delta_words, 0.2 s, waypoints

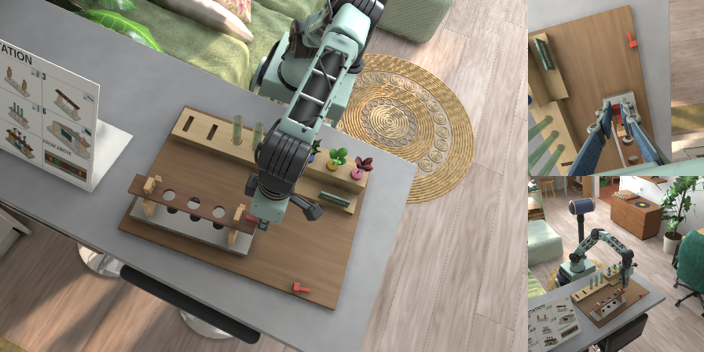R 88 813 295, 0 100 0, -30 0 -95, 17. Base. Camera 974, 9 89 44, 99 -10 0

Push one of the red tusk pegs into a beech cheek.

R left 3 down 2 tipaway 0 close 17 B500500500
